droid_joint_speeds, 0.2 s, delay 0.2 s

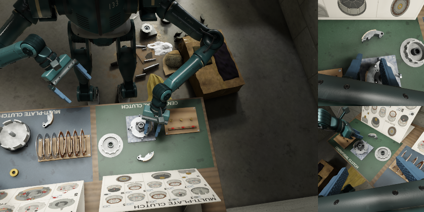R joints 59 46 -35 132 -105 83 21, 418 -95 1108, 47 58 -67, 78 -63 1, 110. L joints 85 50 -99 104 -121 52 47, 560 185 910, 54 -19 -82, -32 -95 1, 40. Torso joints 389. Base. Camera 870 35 2036, -35 17 -92, 13 98 13

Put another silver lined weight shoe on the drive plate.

[0.00, 0.00, -0.01, 0.00, -0.01, 0.00, 0.00, 0.00, -0.01, -0.08, -0.01, -0.53, 0.96, -0.43, -1.54, 0.64, 0.002, 0.000, 0.000, 0.00]
